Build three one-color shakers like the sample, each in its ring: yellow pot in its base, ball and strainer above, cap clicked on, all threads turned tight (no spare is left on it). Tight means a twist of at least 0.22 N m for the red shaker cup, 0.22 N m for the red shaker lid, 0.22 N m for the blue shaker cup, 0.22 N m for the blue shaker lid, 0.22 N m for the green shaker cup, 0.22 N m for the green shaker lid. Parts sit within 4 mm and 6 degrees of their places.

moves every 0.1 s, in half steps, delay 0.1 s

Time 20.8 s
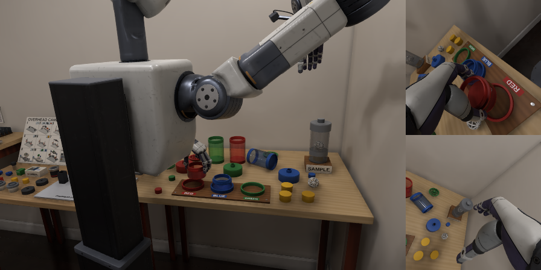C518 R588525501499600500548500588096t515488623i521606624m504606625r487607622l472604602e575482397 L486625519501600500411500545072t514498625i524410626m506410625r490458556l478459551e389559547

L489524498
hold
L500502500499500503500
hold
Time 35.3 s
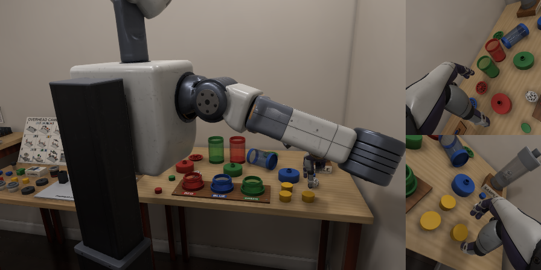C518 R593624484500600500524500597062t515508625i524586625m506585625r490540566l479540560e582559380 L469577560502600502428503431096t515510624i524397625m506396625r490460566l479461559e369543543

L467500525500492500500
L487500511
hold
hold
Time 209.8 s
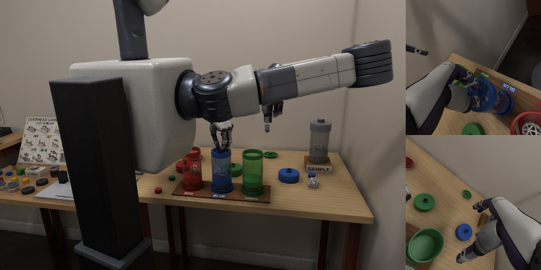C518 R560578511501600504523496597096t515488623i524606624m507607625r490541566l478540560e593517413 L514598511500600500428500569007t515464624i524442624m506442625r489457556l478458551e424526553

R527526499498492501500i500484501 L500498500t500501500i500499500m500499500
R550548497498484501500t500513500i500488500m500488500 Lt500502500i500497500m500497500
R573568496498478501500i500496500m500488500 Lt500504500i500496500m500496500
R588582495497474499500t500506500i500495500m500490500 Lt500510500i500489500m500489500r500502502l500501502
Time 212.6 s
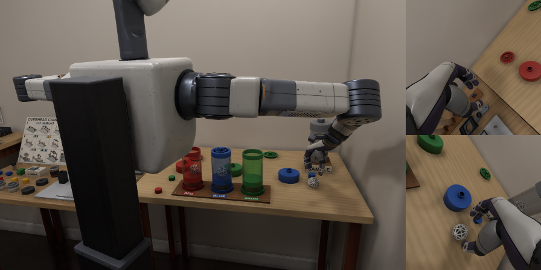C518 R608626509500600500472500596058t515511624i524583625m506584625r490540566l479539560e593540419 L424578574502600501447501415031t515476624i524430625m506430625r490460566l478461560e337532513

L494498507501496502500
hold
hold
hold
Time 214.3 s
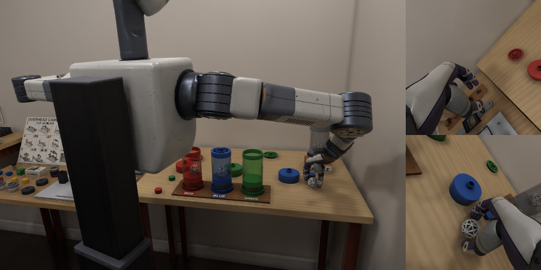C518 R608640509500600500472500596053t515513624i524580625m506581625r490540566l479539560e592548423 L421578576500600501452501412031t515476624i524430625m506430625r490460566l478461560e337532513

Rt500504500i500495500m500495500
Rt500504500i500495500m500495500
Rt500504500i500495500m500495500
Rt500504500i500495500m500495500
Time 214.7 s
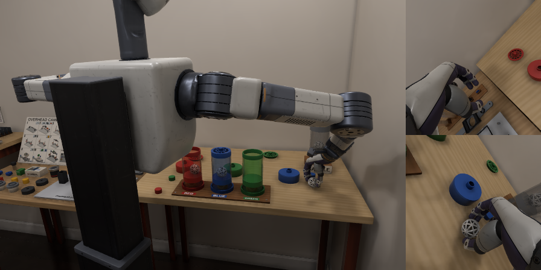C518 R608639509500600500472500596041t515518624i524574625m506575625r490540566l479539560e592548423 L421578576500600501452501412031t515476624i524430625m506430625r490460566l478461560e337532513

Rt500504500i500495500m500495500
Rt500504500i500495500m500495500
Rt500501500i500499500m500499500
Rt500506499i500498499m500498499r500500499l500501499
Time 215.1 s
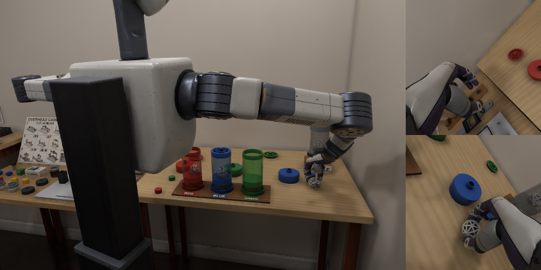C518 R608639509500600500472500596035t515520625i524570626m506570626r490540566l479539560e592548423 L421578576500600501452501412031t515476624i524430625m506430625r490460566l478461560e337532513

Rt501511498i499496499m500496498r500500497l500500498
Rt501514497i499494498m500494497l501500497
Rm500494498r500500497l501500497
R498494501i499493498m500493498r500500497
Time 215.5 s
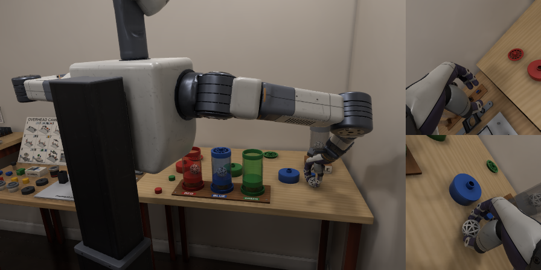C518 R608639509500600500472500596033t515522624i524569625m506570625r490540564l479539557e592548423 L421578576500600501452501412031t515476624i524430625m506430625r490460566l478461560e337532513

R498482501i499493499r500500497l500500498
R493456498500498500500r500500497l500500498e507468489
R482430496500492500500e509452478
R467406497500488500500r500500497l500501498
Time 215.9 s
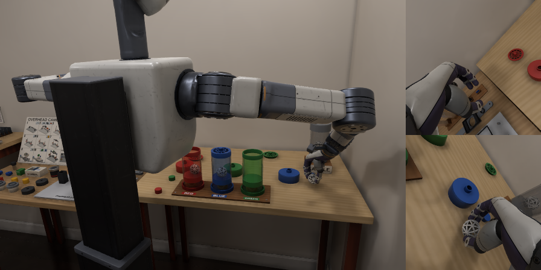C518 R607634509500600500471500596032t516522624i523568625m506570625r491540560l479539554e592546421 L421577576500600501452501412031t515476624i524430625m506430625r490460566l478461560e337532513

R451392495501482502500t500512498i500497499l500501498
R443382495501480502500
R440382492500478500500m500492498r499501499l500501499e502452465
R436386494500478500500e500456472 Le500502500
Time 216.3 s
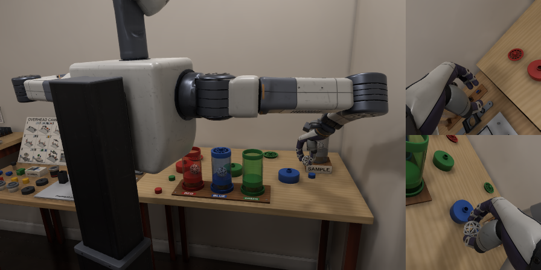C518 R597612508500600500460500592031t516523624i524566625m506570625r491540558l479540552e594535414 L421577576500600501452501412031t515476624i524430625m506430625r490460566l478461560e337532513

R431394493498476501500e499466479
R420414491498476501500r500501499l500501499e498478484
R405440490500478500500e498482490
R387470488501478502500e499488498
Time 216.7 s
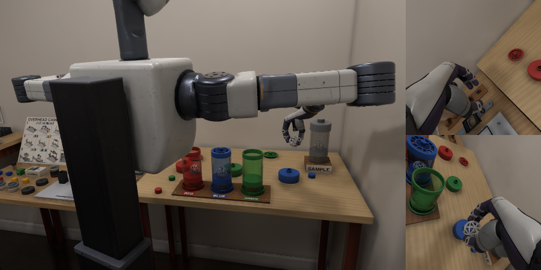C518 R582592507501600500445500584031t516523624i524566625m506571625r490541557l478541551e594528409 L421577576501600501452501412031t515476624i524430625m506430625r490460566l478461560e337532513

R376488488499478503500r500502499e500488506
R372498489499478503500
R376508488500478500500
R398518490500482500500
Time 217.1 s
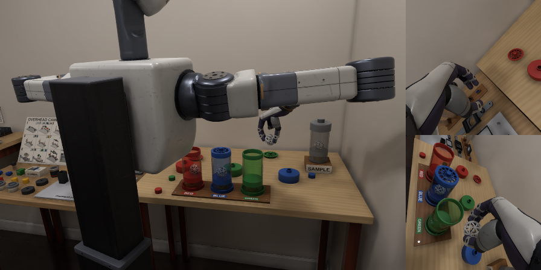C518 R557590504500600500433500575030t516523624i524566625m506571626r490543556l478542551e594526410 L421578576500600501452501412031t515476624i524430625m506430625r490460566l478461560e337532513

R429534492500488500500
R460542496501494502500
R484538497
R497526499
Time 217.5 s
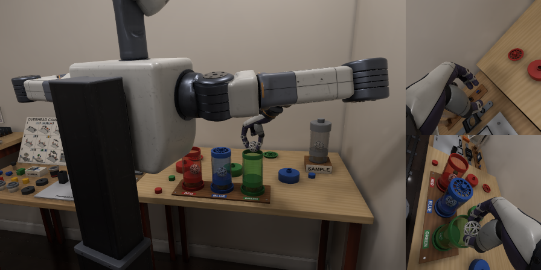C518 R544596503500600500428500569030t516523624i524566624m506571626r490543556l478542551e594527415 L421578576500600501452501412031t515476624i524430625m506430625r490460566l478461560e337532513

hold
hold
hold
Rt499508498i500499500m500493498
Rt500503499m500498499
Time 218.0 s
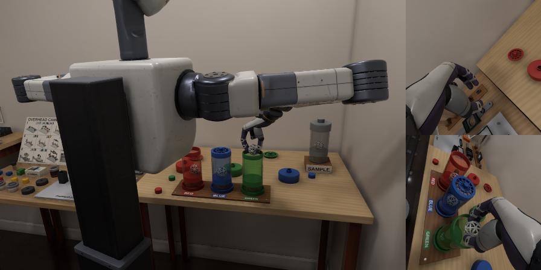C518 R544599503500600500428500569030t516523624i524566624m506571626r490543556l478542551e594528416 L421578576500600501452501412031t515476624i524430625m506430625r490460566l478461560e337532513

R500498500t500499500i500501500m500501500
Rt500497500i500503500m500503500
Rt500495500i500506500m500505500
R500498500t500484500i500519500m500516499r500498504l500498504
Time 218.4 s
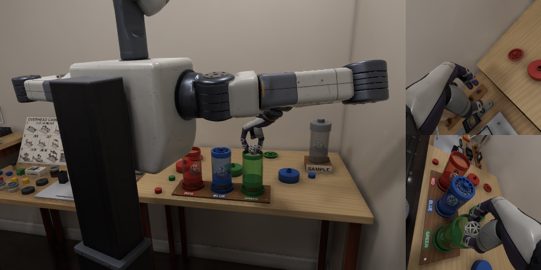C518 R544598503500600500428500569034t516521624i524567625m506573626r490543556l478542551e594528416 L421578576500600501452501412031t515476624i524430625m506430625r490460566l478461560e337532513

R500492500t500474501i500529501m500525500r500499504l500499503
R503484501t500475500i500528501m500528500r500498507l501498505
R514478508500502500500t500482498r500499504l500500503
R527480516500504500500i500507499m500508499r500500503l500500503e499488503
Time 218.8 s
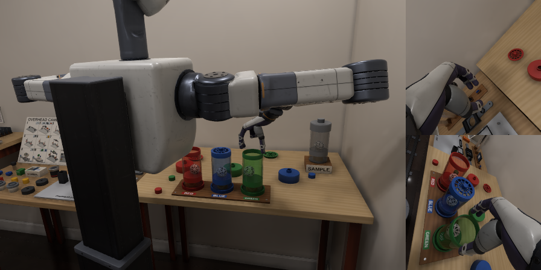C518 R544597503500600500428500569086t515496625i524597626m506598626r490541560l478540555e594528415 L421578576500600501452501412031t515476624i524430625m506430625r490460566l478461560e337532513

R549502529500508500500i500504499r500500502l500500502
R565528538498512501500r500500502
R579548546500514500500r500500502l500500501
R586558549500514500500r500500502l501500501
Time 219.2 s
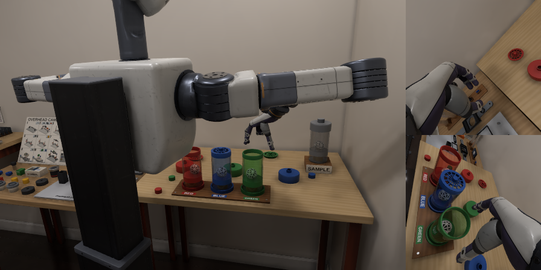C518 R553597508500600500432500573096t515488623i524605625m506606625r490541564l478540558e594527417 L421578576501600501452501412031t515476624i524430625m506430625r490460566l478461560e337532513

R590562552500514500500e498524541
R590560552499516498500
R588560553501516497500l500499501
R584560550502514499500
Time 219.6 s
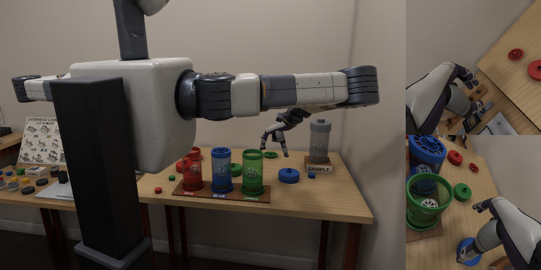C518 R571609518499600500440500580096t515488623i524605624m506606625r490541566l479540559e593533425 L421577576500600501452501412031t515476624i524430625m506430625r490460566l478461560e337532513

R573560541502512499500
R559556532500510500500
R535542521499508498500
R517526511
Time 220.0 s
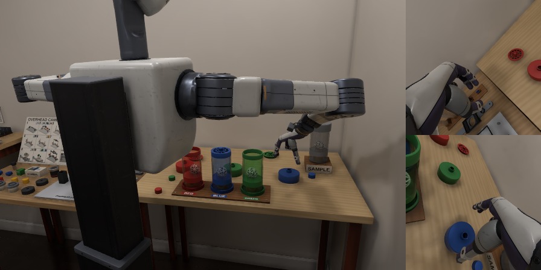C518 R585621527499600500447500585096t515488623i524605624m506606625r490541566l479539560e591541434 L421578576500600501452501412031t515476624i524430625m506430625r490460566l478461560e337532513

R504512505
R500504500502500499500
R500500500
hold
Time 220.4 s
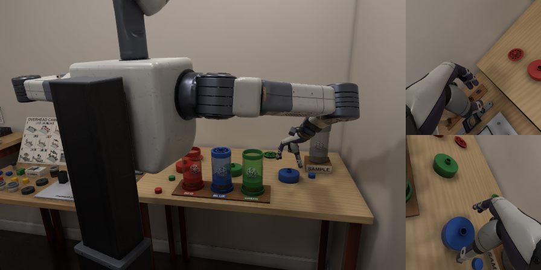C518 R588624528500600500448500586096t515488623i524605624m506606625r490541566l479539560e590544436 L421578576500600501452501412031t515476624i524430625m506430625r490460566l478461560e337532513

hold
R500514500e498500507
R500530500
R500548500
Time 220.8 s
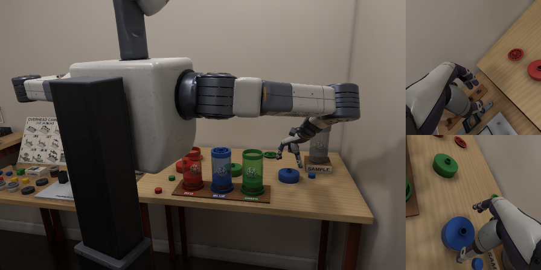C518 R588625528500600500448500586096t515488623i524605624m506606625r490541566l479539560e590544436 L421577576500600501452501412031t515476624i524430625m506430625r490460566l478461560e337532513

R500560500
R500556500
R500538500
R500518500
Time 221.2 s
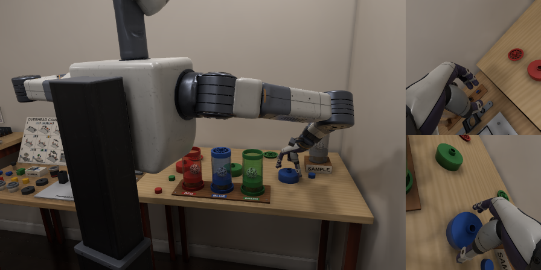C518 R588636528500600500448500586096t515488623i524605624m506606625r490541566l479539560e588550439 L421578576500600501452501412031t515476624i524430625m506430625r490460566l478461560e337532513

hold
hold
Rt500504501i500495501m500495500
hold
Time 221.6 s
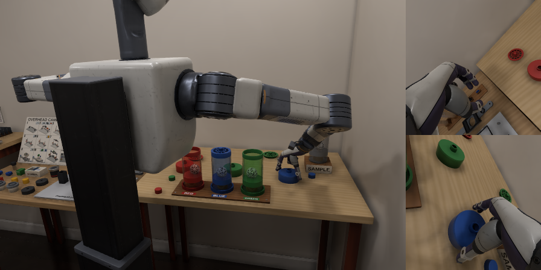C518 R588638528500600500448500586096t515488623i524605625m506606625r490541566l479539560e588552439 L421578576500600501452501412031t515476624i524430625m506430625r490460566l478461560e337532513

Rt499504501i500494500m500495500
Rt499506500i500495500m500495500
Rt500506500i500495500m500495500
Rt500505500i500495500m500495500
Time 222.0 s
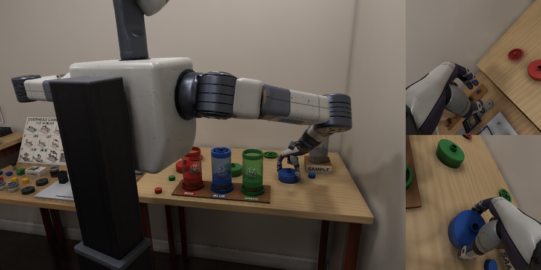C518 R588638528500600500448500586088t515495624i524597625m506599625r490541566l479539560e588552439 L421578576500600501452501412031t515476624i524430625m506430625r490460566l478461560e337532513

Rt500499500i499500500m500495500
Ri500501500m500495500
Rt500510501i500496500m500498500
Rt501525501i500488501m500493500r500500497l500501498
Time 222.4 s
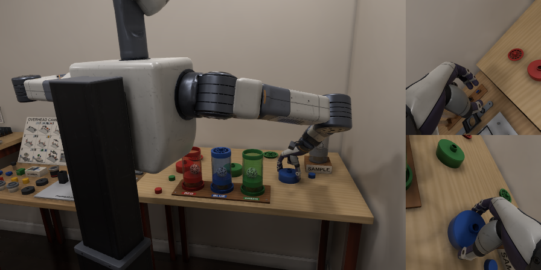C518 R588638528500600500448500586086t515494624i524596625m506594625r490541566l479539560e588552439 L421578576500600501452501412031t515476624i524430625m506430625r490460566l478461560e337532513

Rt501537499i499483501m500486499l501500497
Rt502537498i499481501m500482499r500500497l501501497
R500498500i498480501r500500497l501501497
R500490500
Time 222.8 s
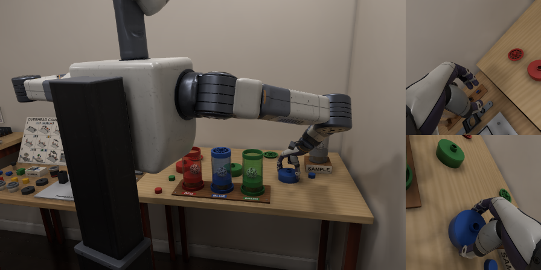C518 R588638528500600500448500586081t515499624i524595625m506595625r490541563l479540557e588552439 L421578576500600501452501412031t515476624i524430625m506430625r490460566l478461560e337532513

R497474499500496500500r500500497l500500498
R490450497500484500500r500500497l500500498e508470493
R477426496500470500500e509460497
R462406490500452500500r500501497l500501498e509458501
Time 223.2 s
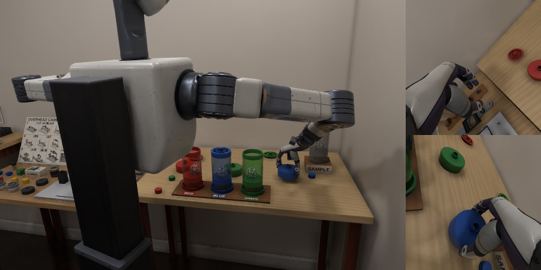C518 R587631528500600500442500582081t515499625i524594625m506595625r491541559l479540554e589549438 L421578576500600501452501412031t515476624i524430625m506430625r490460566l478461560e337532513

R450398486500434500500e505460507
R444394487500424500500e499462522
R439392486498420501500r499501499l500501499e495460532
R439392486498420501500e491460540
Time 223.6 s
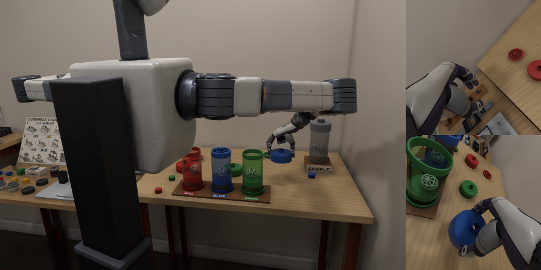C518 R577610526500600501412500548081t515499625i524594625m506595625r491542557l479541552e590540439 L421577576500600501452501412031t515476624i524430625m506430625r490460566l478461560e337532513

R439394486498418501500e486458543
R440402488498418501500e483462551 L500500500
R442418487498418501500e477464553
R444446487498416501500e474478556
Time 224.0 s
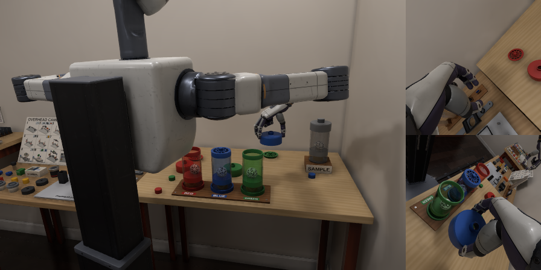C518 R565590523500600501400500494081t515499625i524594625m506595625r490542557l478542551e588532447 L421578576500600501452501412031t515476624i524430625m506430625r490460566l478461560e337532513

R449470489497416499500e470488558
R449490489497416499500e467492561
R452498490498416501500e467494555
R452498490498418501500e467492550
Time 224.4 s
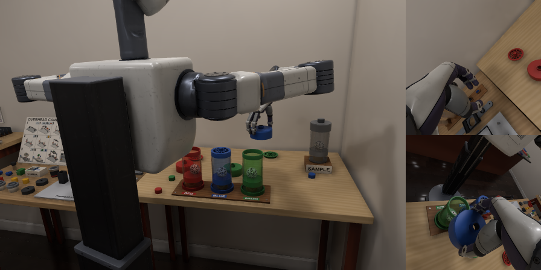C518 R554585520500600500421501439081t515499625i524594625m506595625r490542557l478542551e582528458 L421578576500600501452501412031t515476624i524430625m506430625r490460566l478461560e337532513

R451498488500418500500e467480548
R448500487500416500500e465462543
R446500486500416500500e462454542
R435500486497418499500e459462540
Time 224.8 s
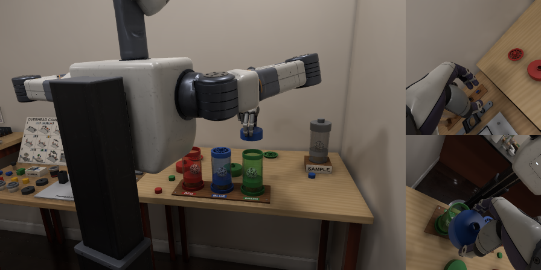C518 R544584518500600501467501406081t515499625i524594625m506595625r490542557l478542551e576524467 L421578576500600501452501412031t515476624i524430625m506430625r490460566l478461560e337532513

R420500480497420499500e452456543
R404502476500420500500e446460545
R392502474500422500500e441470547
R404510478500436500500e448492543
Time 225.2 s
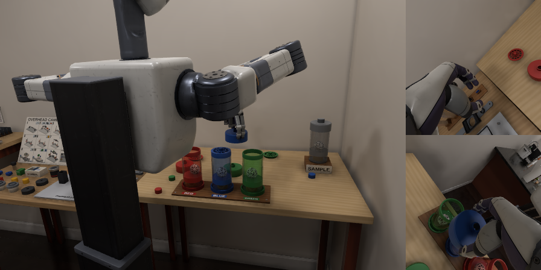C518 R527585514500600500524500403081t515499625i524594626m506595625r490542557l478542551e566516476 L421578576500600501452501412031t515476624i524430625m506430625r490460566l478461560e337532513

R425520483498452501500e457504535
R458524490499472503500
R482522496501488502500
hold
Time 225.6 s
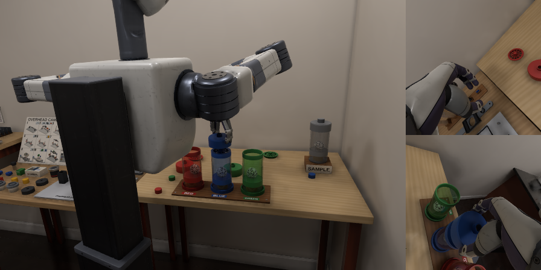C518 R514588511500600500551500414080t515500625i524593626m506595625r490542557l478542551e558515483 L421578576500600501452501412031t515476624i524430625m506430625r490460566l478461560e337532513

R500504500500500500500
hold
R500500500
hold
